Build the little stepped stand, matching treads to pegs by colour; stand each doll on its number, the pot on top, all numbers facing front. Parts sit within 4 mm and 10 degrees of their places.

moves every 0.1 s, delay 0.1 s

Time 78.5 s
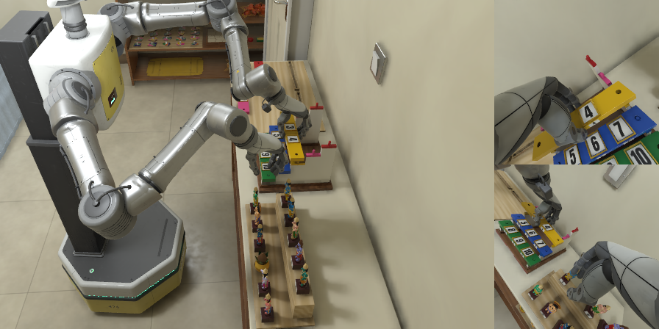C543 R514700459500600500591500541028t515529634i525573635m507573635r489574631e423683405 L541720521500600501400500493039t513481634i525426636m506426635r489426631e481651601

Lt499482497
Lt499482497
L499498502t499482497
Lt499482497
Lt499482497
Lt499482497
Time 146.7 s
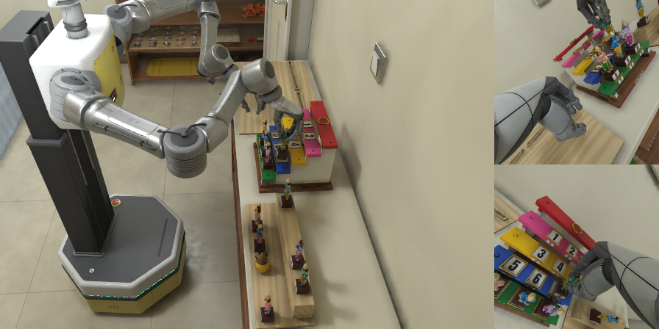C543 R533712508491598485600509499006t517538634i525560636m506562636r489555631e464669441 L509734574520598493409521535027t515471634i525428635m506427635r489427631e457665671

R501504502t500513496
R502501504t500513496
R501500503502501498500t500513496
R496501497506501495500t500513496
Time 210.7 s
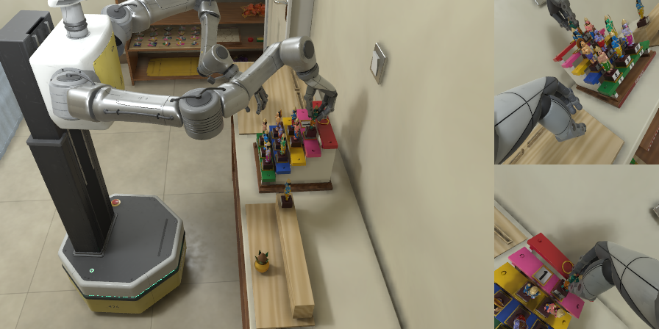C543 R557697519487598487597515517007t516538634i525562635m506560635r489556631e473656462 L509734574520598493409521534027t515471634i525428635m506427635r489427631e457664671

R490502489510500491500t498512496
R491501490509500492500t498512496
R495501494506500496500t498512496
Rt498512496
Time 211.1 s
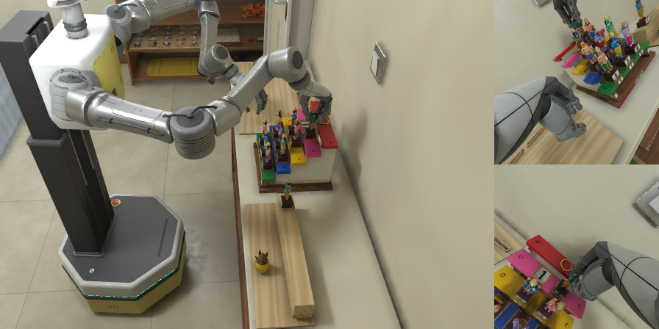C543 R554698516499600499598501518007t516538634i525562635m506560635r489556631e468661449 L509734574520598493409521535027t515471634i525428635m506427635r489427631e457664671

Rt498512496
Rt498511496
Rt498511496
Rt498510497i499495498m500495498
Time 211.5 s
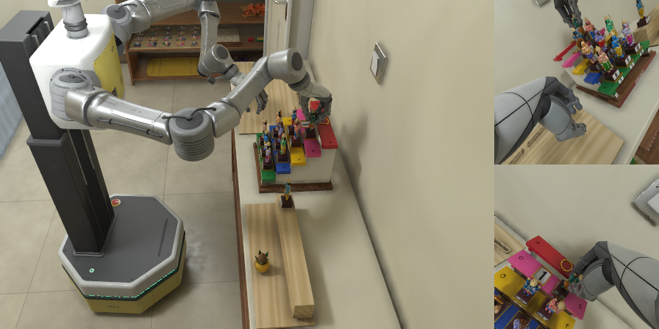C543 R554698516499600500598501518007t516538634i525562635m506560635r489556631e467662448 L509734574520598493409521534027t515471634i525428635m506427635r489427631e457664671

Rt499505499i500498499m500498499
R499498500t500500501i500501500m500501500
Rt500499500r500501500
Ri500501500m500501500
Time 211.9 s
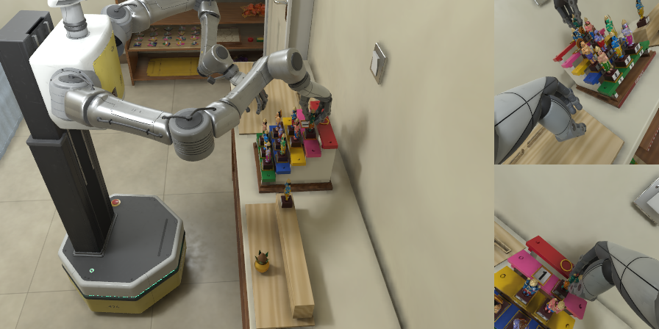C543 R554698516499600500598502518009t516537635i525563635m506561636r489556631e467662448 L509734574520598493409521535027t515471634i525428635m506427635r489427631e457664671

Rt500499499i500501500r500502500
Rt500499500i500502500m500502500r500503500
Rt499495500i500505500m500506500r500507500
R498498500t499492500i500509500m500510500r500508499
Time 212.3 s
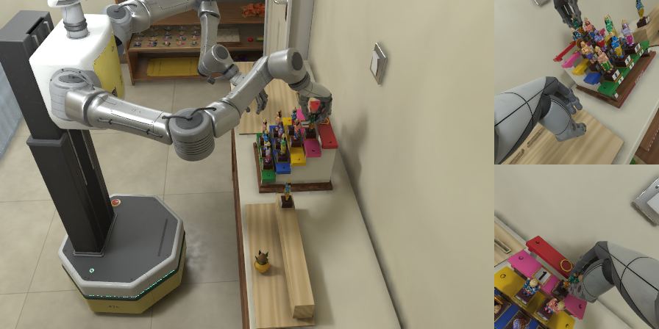C543 R554698516499600500598501518012t516535634i525564635m506563636r489559631e468662448 L509734574520598493409521535027t515471634i525428635m506427635r489427631e457664671

R498491500t499494500i500507500r500513500
R499481499e502488505
R498471497e501482504
R497466495e500481503
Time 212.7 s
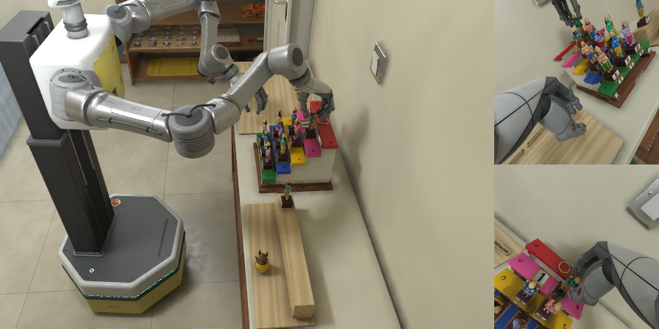C543 R554693516499600500598502518027t515529634i525572635m506572636r489572631e468660448 L509734574520598493409521535027t515471634i525428635m506427635r489427631e457664671

R492472483r500501500
R487483467500501500500
R481497454500502500500
R478507449500502500500
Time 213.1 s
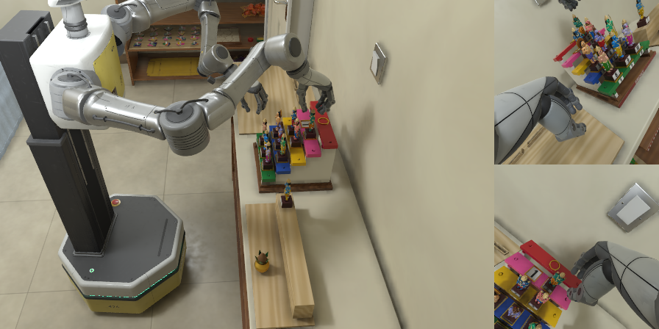C543 R551684507499600499599501517028t515528634i525572635m506572636r489573631e464654443 L509734574520598492409521535027t515471634i525428635m506427635r489427631e457664671

R475513449500502500500
R474515450500502500500e468505459
R474517451500503500500
R475519451500503500500
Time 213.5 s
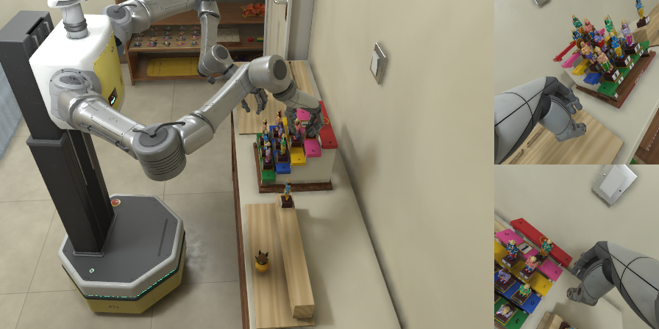C543 R541689486500600500599500514028t515528634i525572635m506572636r489573631e452656426 L509734574520598493409521535027t515471634i525428635m506427635r489427631e457664671

R480524452500504500500
R487528453500504500500
R493532462500504501500
R496533473500503501500
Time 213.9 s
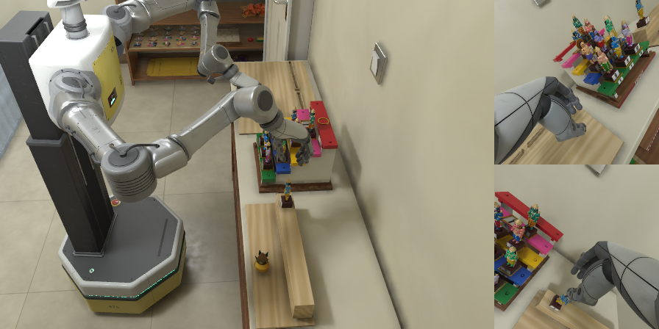C543 R533700467500600500600500509028t515528634i525572635m506572636r489573631e437659412 L509734574520598493409521535027t515471634i525428635m506427635r489427631e457664671

R498525486500502500500
R499512495
R499503500
hold
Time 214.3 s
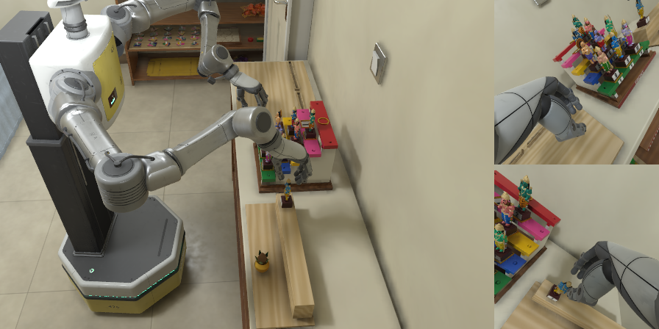C543 R533709461500600500600500506028t515528634i525572635m506572636r489573631e433664409 L509734574520598493409521535027t515471634i525428635m506427635r489427631e457664671

hold
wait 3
R499498502
hold
hold
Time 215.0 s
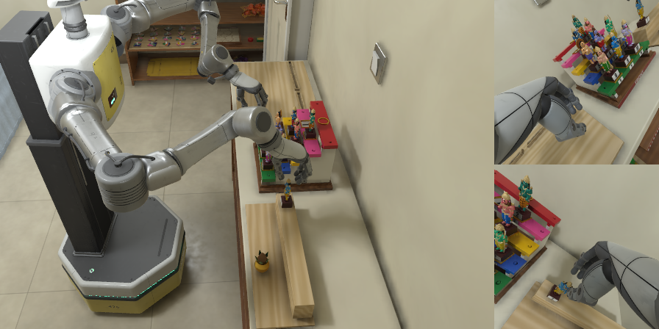C543 R533709462500600500600500506028t515528634i525572635m506572636r489573631e433664409 L509734574520598493409521535027t515471634i525428635m506427635r489427631e457664670

hold
R499510501
R499520501t500503500i500499500m501498500r500498500e502507500
R499527501t501506500i500496500m501495500r500495500e502512501 Le501501499
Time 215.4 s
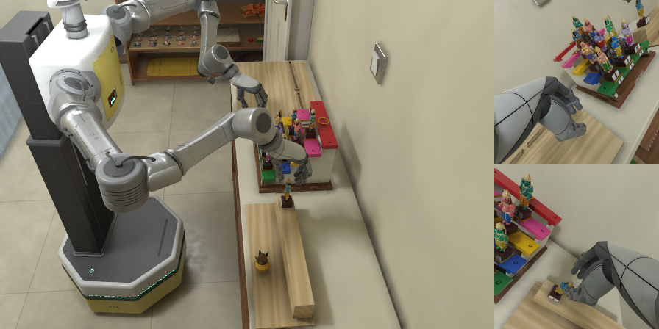C543 R533712462500600500600500506028t515528634i525572635m506572636r489573631e433665409 L509734574520598493409521535027t515471634i525428635m506427635r489427631e457664670

R499525501m500495500r500495500e503514502
R498518501t501505500i500496500m500494500r500495500
R499507500t501505500i500496500m500494500r500495500
Ri500496500m500494500r500495500
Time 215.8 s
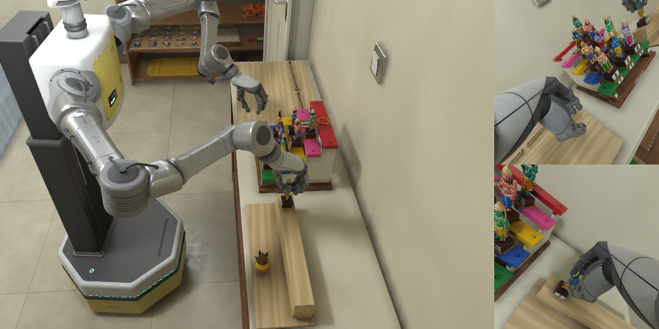C543 R533721462500600500600500506015t516535634i525568635m507566636r489567631e433669409 L509734574520598493409521535027t515471634i525428635m506427635r489427631e457664671

R499499501t501505500i500496500m500494500r500495500
Rt500500499i500495500m500499499r500495500
Rt500503499i500499500m500498499r500495500
Rt501508498i499497499m500498499r500496500
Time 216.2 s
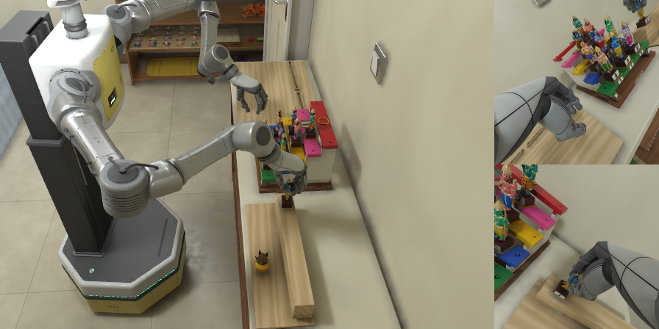C543 R533721462500600500600500506010t516536635i525564636m507562636r489561631e433669409 L509734574520598493409521535027t515471634i525428635m506427635r489427631e457664671

Rt501514496i499496498m500496499
Rt501514495i499494497
Rt501513496i499492498m499495498r500499500
R499497501t501512496i499492497
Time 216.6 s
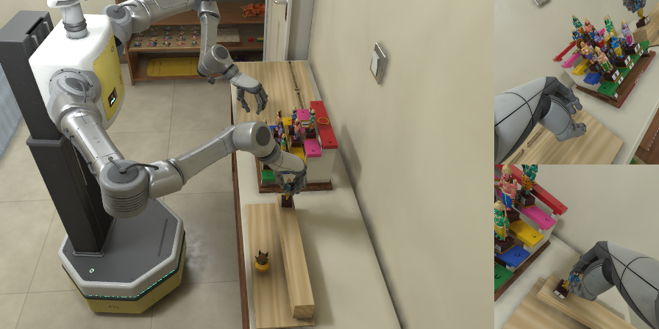C543 R533721462500600500600500506008t517539634i525565635m507562636r489558631e433669409 L509734574520598493409521535027t515471634i525428635m506427635r489427631e457664671

R499493501t501512497
R499484501t501512496
R498473502t501511497i499494498
R497460506t500509498i499495499m500496499
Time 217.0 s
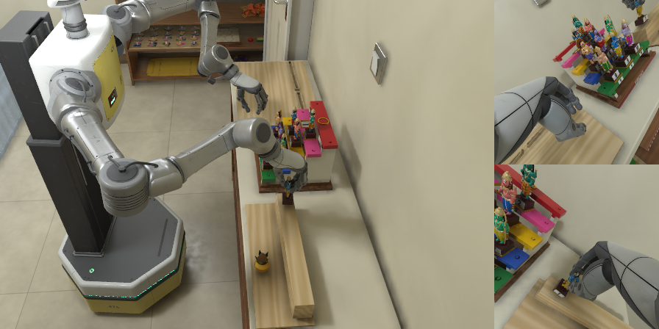C543 R533717462500600500600500506008t517539634i525564635m506561636r489557631e433668409 L509734574520598493409521535027t515471634i525428635m506427635r489427631e457664671

R497450512t500510497m500496498
R496446519t501512496i499493498
R496448525t501513496m500495498e514477512
R495451531t501513496m500495498e517478515
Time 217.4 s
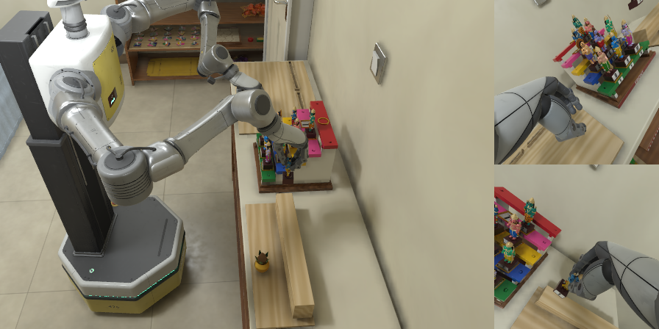C543 R532697468500600500600500506008t517539634i525565636m506561636r489557631e435660411 L509734574520598493409521535027t515471634i525428635m506427635r489427631e457664671

R494454535t500512496e519479518
R495457538t500512496i499492497
R498459540t500512496
R504462543t500512496
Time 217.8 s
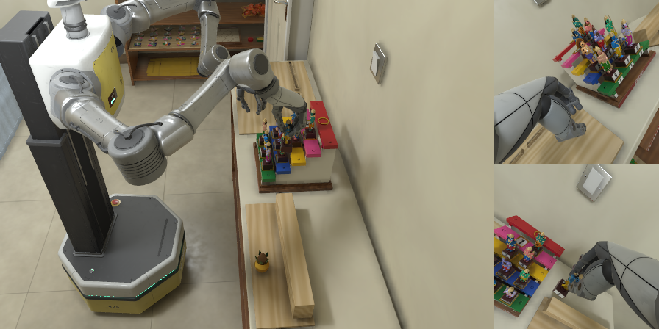C543 R531679482500600500600500506008t517539634i525564635m506561636r489557631e442651417 L509734574520598493409521535027t515471634i525428635m506427635r489427631e457664670

R510465544499500501500t500513496
R517470544t500513496
R523474544498500501500t500513496
R529480543498500501500t500513496
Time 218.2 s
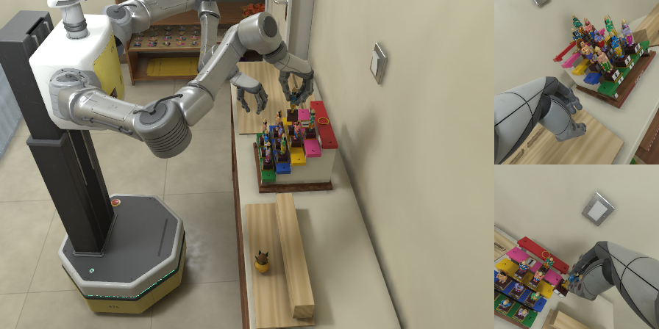C543 R537666500499600499600501506008t517539634i525564635m506561636r489557631e454644432 L509734574520598493409521534027t515471634i525428635m506427635r489427631e457664670

R533484542497500501500t500513496
R533491543497500501500t500513496e525489560
R529498545496500501500t500513496e521492561
R517510543495500501500t500513496e517499554
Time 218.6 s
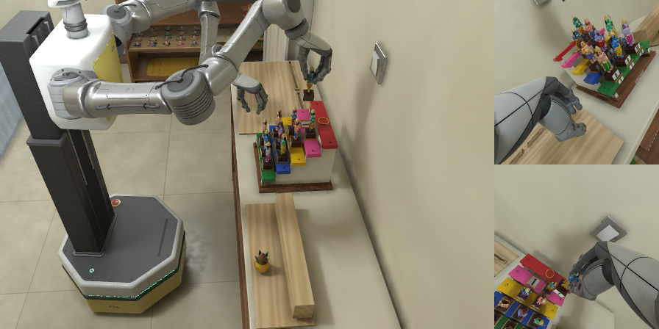C543 R550661517495600495600505506008t517539634i525564635m506561636r489557631e467639454 L509734574520598493409521534027t515471634i525428635m506427635r489427631e457664670

R506523539494500502500t500513496e513507544
R500538529495500502500t500513496e510517528
R500546519497500502500t500513496e509522518
R502548509498500501500t500513496
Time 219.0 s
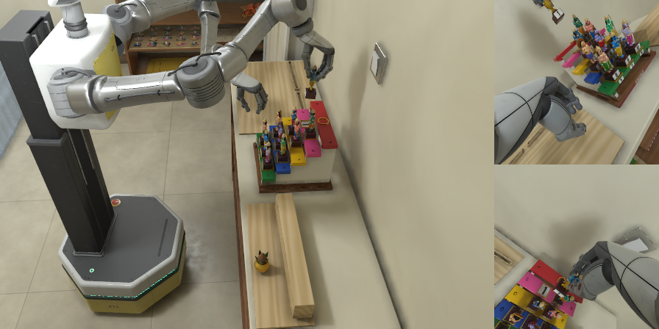C543 R554672532491599487599510506008t517539634i525564635m506561636r489557631e472640472 L509734575520598493409521534027t515471634i525428635m506427635r489427631e457664670

R503539503t500511496i498494498
R501524501t499510497m500496498
R499510499t499509497i499495498
R499501499t499509497
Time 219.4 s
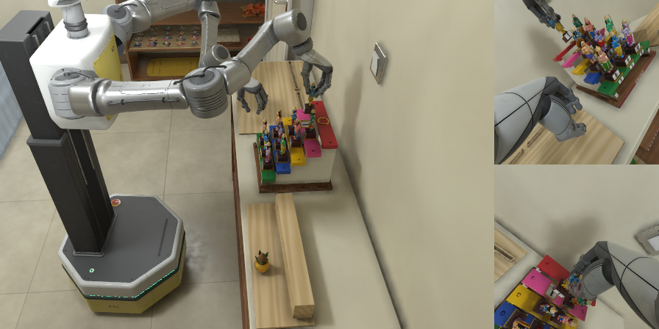C543 R555686534490599486599511505008t517538634i524564635m506561636r489557631e475648474 L509734574520598493409521535027t515471634i525428635m506427635r489427631e457664671

Rt499510497
Rt499510497
Rt499510497
Rt499510497
Rt499510497
R498499497t499510497
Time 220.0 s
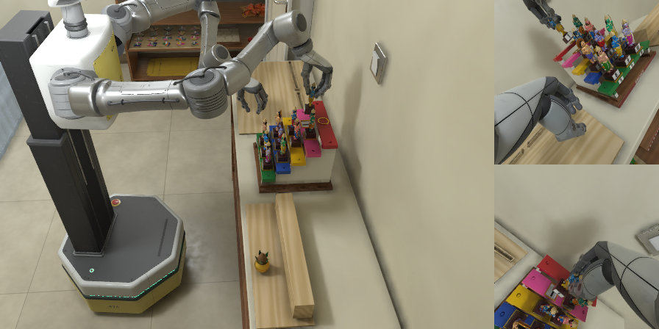C543 R555686534491599486599510506008t516538634i525564635m506561636r489557631e475649474 L509734574520598493409521534027t515471634i525428635m506427635r489427631e457664671

Rt499510497i499495499
R498499497t499510497
Rt499510497
Rt499510497
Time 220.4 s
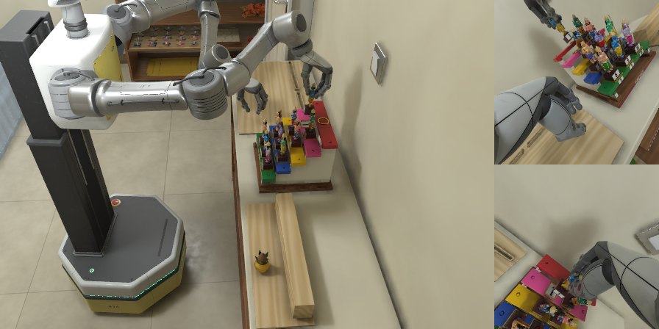C543 R555686533491599486599510506008t517538634i525564635m506561636r489557631e474649473 L509734574520598493409521535027t515471634i525428635m506427635r489427631e457664671

Rt499510497i499494498
R498500499500498501500t499510497
R498501499500495502500t499510497
R498506498499493502500t499510497
R498512498499493503500t499510497
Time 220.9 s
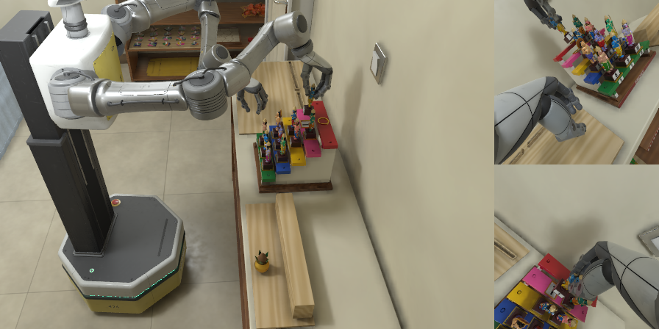C543 R555687533490598485599512510008t516538634i525564635m506561636r489557631e474649473 L509734574520598493409521535027t515471634i525428635m506427635r489427631e457664671

R498518499499494503500t499510497
R499520499500496502500t499512496i499493498m500495498
R499517499t499513496
R499511499500499500500t499513496
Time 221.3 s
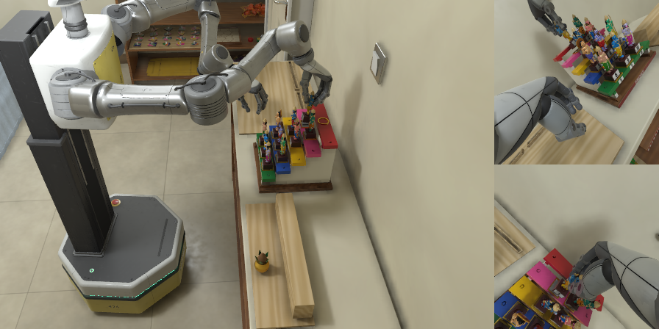C543 R555695533487598484597516517008t517538634i525564635m507561636r489557631e475653472 L509734574520598493409521534027t515471634i525428635m506427635r489427631e457664671

R500506501t499513496
R502501504t498512496
R501500502502500498500t498512496
R496500496506500495500t498512496
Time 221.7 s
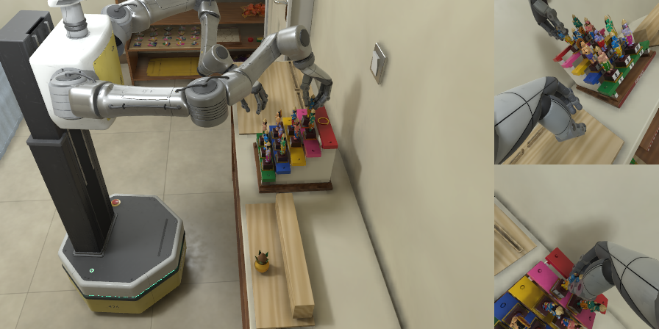C543 R556697534487598483597515518008t517539634i525564636m507561636r489557631e475655473 L509734574520598493409521534027t515471634i525428635m506427635r489427631e457664671

R492501490509500492500t498512496e493509466
R490501488510500491500t498512496
R492501492508500493500t498512496
R496501496t498512496
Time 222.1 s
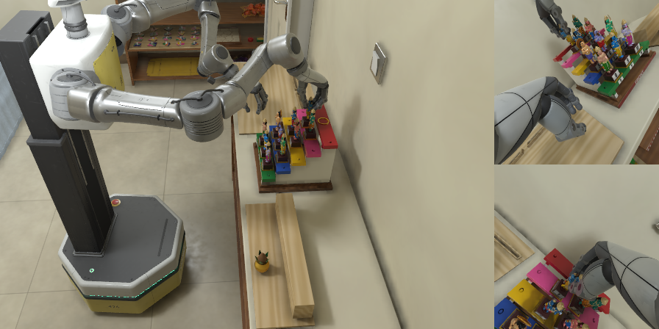C543 R553698532499600495598502519008t517539634i525564636m507561636r489557631e473658462 L509734574520598493409521535027t515471634i525428635m506427635r489427631e457664671

R499500500502500500500t498512496
R499499500t498512496
Rt498512496
Rt499506498i500496499m500497499
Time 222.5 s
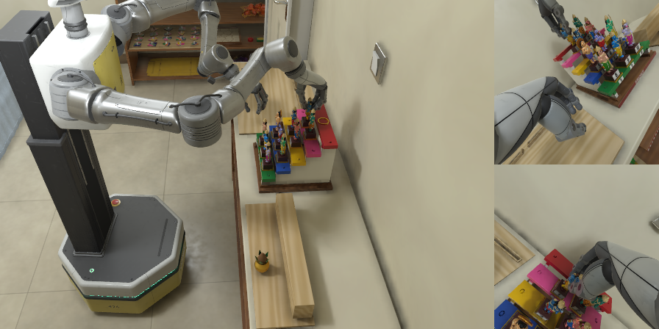C543 R553698532500600497598501519008t517538634i525564636m507561636r489557631e472660459 L509734574520598493409521534027t515471634i525428635m506427635r489427631e457664671

R499498499t500501500i500500501m500499500
Rt500499500i500501500m500501500r500501500
hold
Rt500499499i500501499m500501499r500502500
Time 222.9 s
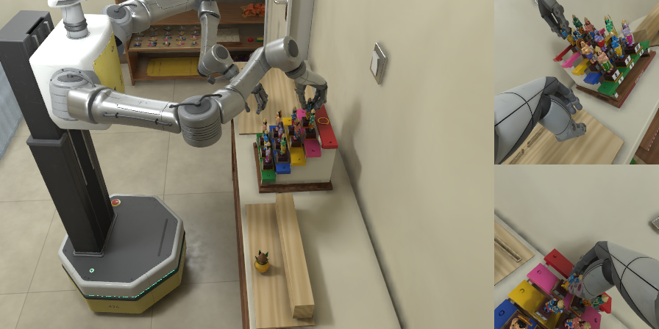C543 R553698531500600497598501519011t516537635i525565636m507562636r489557631e472660459 L509734574520598493409521535027t515471634i525428635m506427635r489427631e457664671

Rt500499500i500502500m500502500r500502500
Rt499496500i500505500m500505500r500506500
Rt499493500i500508500m500510500r500512500
R498493499i500506500r500512500
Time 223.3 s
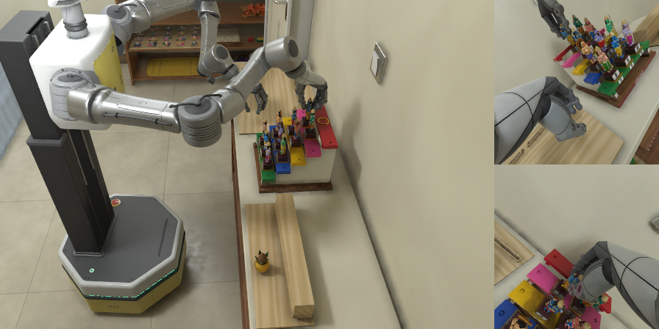C543 R553698531500600497598501519017t516534634i525569636m507565636r489562631e472660459 L509734574520598493409521535027t515471634i525428635m506427635r489427631e457664671

R498483499t499496500i500503500r500509500
R499471498t500499500i500499500m500501500r500503500
R500463495500499500500t500498500i500499500m500501500r500502500
R503462484500495500500t500497500i500501500m500502500r500503500
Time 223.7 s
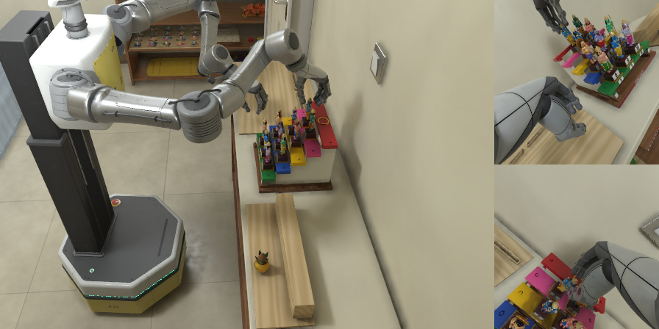C543 R553690531500600497598501519027t515529634i525573636m507572636r489573631e472656459 L509734574520598493409521535027t515471634i525428635m506427635r489427631e457664671

R507468467500490500500t499494500i500505500m500506500r500506500
R508479452500487500500t500498500i500502500m500502500r500502500
R505492443501486500500t499496500i500504500m500504500r500504500e486499467
R498504441501486500500t500499500i500502500m500501500r500501500
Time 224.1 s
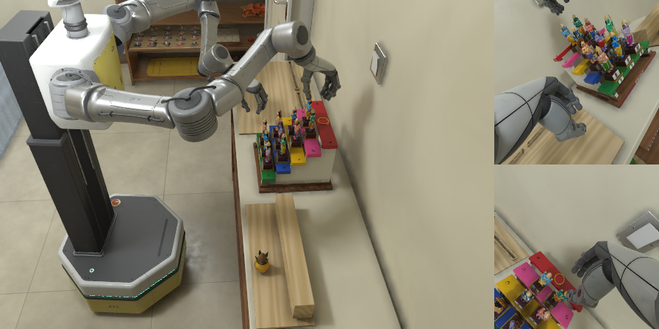C543 R556679517500600497594501533035t514525634i525576636m507576636r489577631e469651453 L509734574520598492409521535027t515471634i525428635m506427635r489427631e457664671

R490511443501487500500t499495500i500505500m500505500r500505500
R484516445501488500500t500499500i500502500m500502500r500501500
R481519447500489500500t499496500i500504500m500504500r500504500
R479521449500490500500t499496500i500504500m500503500r500504500
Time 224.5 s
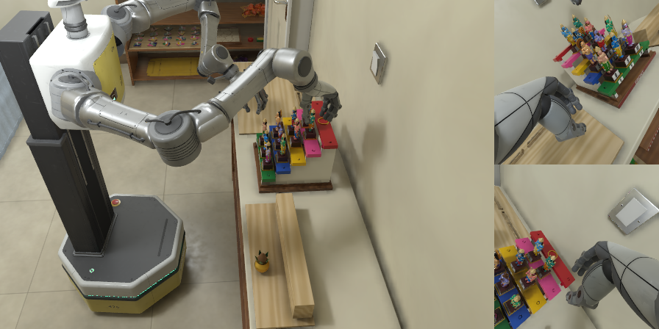C543 R552684494501600499587500550042t514522634i525580636m507580636r489580631e460654436 L509734574520598493409521535027t515471634i525428635m506427635r489427631e457664671

R478522450500490501500i500503500e473509467
R477523451500491501500
R477523452501491501500
R476523452501491501500
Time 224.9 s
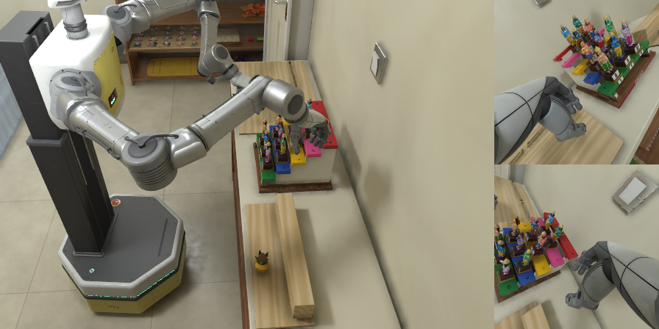C543 R543694473501600499579500561049t513518634i525583636m507583636r489584631e447659420 L509734574520598493409521535027t515471634i525428635m506427635r489427631e457664671

R476524451500491501500
R476524452500490500500
R476523453500489500500
R476523453500489501500
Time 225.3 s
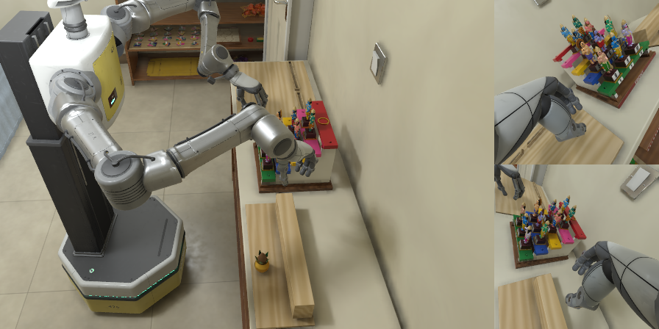C543 R533704453501600500569499572049t513518634i525583636m507583636r489584631e434663410 L509734574520598493409521535027t515471634i525428635m506427635r489427631e457664671

R476524453500489501500e483504489
R476524453500488501500
R476524453500488501500
R476527455500488501500
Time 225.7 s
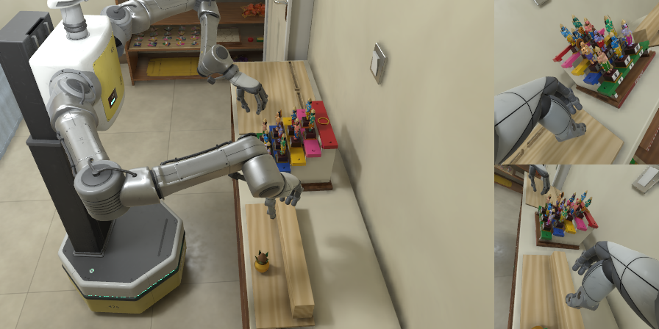C543 R523714433501600500557499582049t513518634i525583636m507583636r489584631e424665404 L509734574520598493409521535027t515471634i525428635m506427635r489427631e457664671

R477531456500488501500
R481534464500489501500
R487535476499492500500
R493529488499496500500
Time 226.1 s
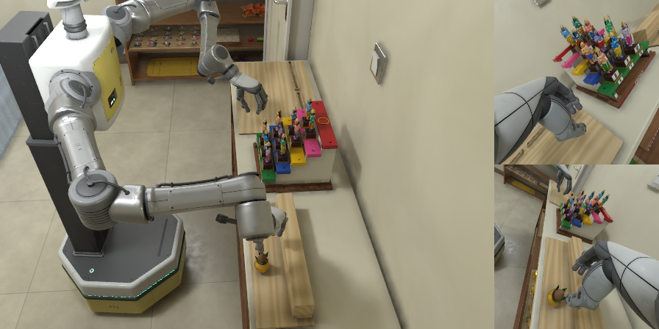C543 R514728417500600501543499590049t513518634i525583636m507583636r489584631e420670402 L509734574520598493409521535027t515471634i525428635m506427635r489427631e457664671

R497516496
R499504500
hold
hold
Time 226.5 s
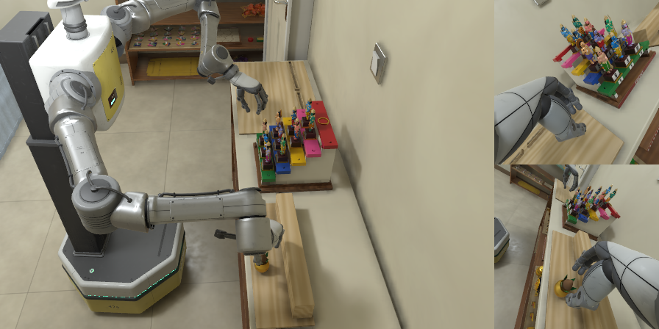C543 R513734414500600501541499591049t513518634i525583636m507583636r489584631e421674402 L509734574520598493409521535027t515471634i525428635m506427635r489427631e457664671

hold
R499499501
R499499503
hold
R499498502
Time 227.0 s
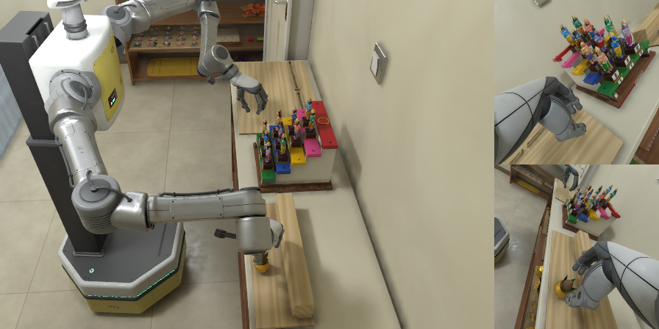C543 R513734415500600501541499591049t513518634i525583636m507583636r489584631e421674402 L509734574520598493409521535027t515471634i525428635m506427635r489427631e457664671

hold
hold
R499506501
R499515502e505506503
R499525502
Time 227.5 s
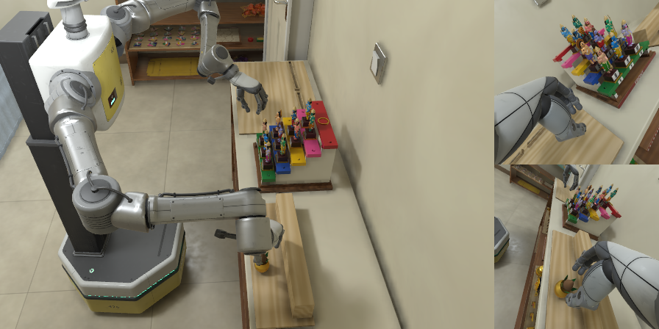C543 R513736415500600501541500591049t513518634i525583636m507583636r489584631e421675403 L509734574520598493409521535027t515471634i525428635m506427635r489427631e457664671

R499529501
R499528501
R499521501t500503500i500498500m500497499r500498500
R499512502t501506500i500494500m500494499r500495500
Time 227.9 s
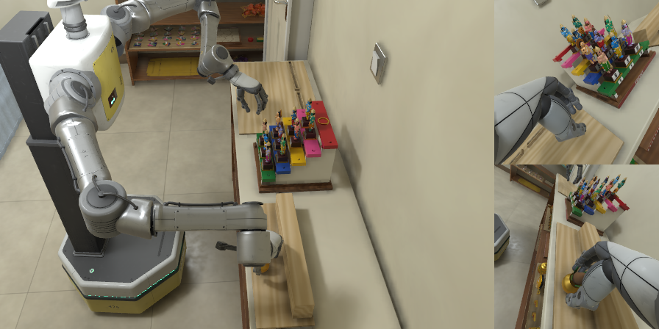C543 R514748415500600501541499591049t513518634i525583636m507583636r489584631e422680404 L509734574520598493409521535027t515471634i525428635m506427635r489427631e457664671

R499504501t501506500r500495500
Rt501505500i500494500m500495500r500495500
Rt501504500i500494500m500496500r500495500
Rt500499500i500497500m499500500r500495500
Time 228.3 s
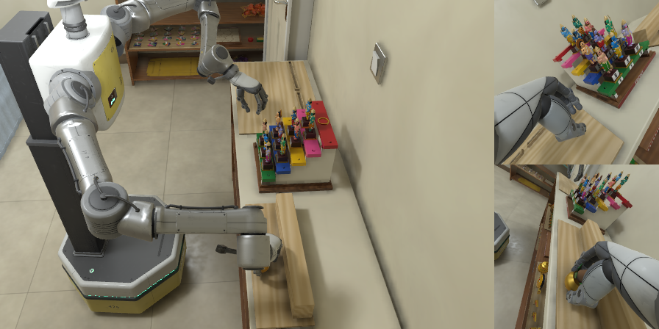C543 R514750415500600501541499591037t514523634i525577636m507577635r489578631e422682404 L509734574520598493409521535027t515471634i525428635m506427635r489427631e457664671

Rt500504499i500498499r500494500
Rt501510498i499496498m500499499
Rt501510498i499496499
Rt500505499i499497499m500499500
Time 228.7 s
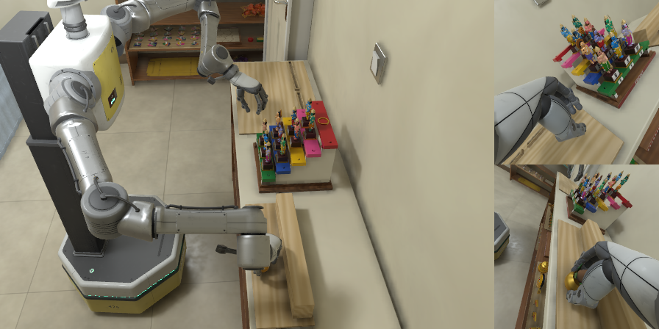C543 R514750415500600501541500591036t514524634i525576635m506577635r489572631e422682404 L509734574520598493409521535027t515471634i525428635m506427635r489427631e457664671

Rt500505499i500496499
Rt500505499m500498500
R499496501t500506499
R499486502t500506499
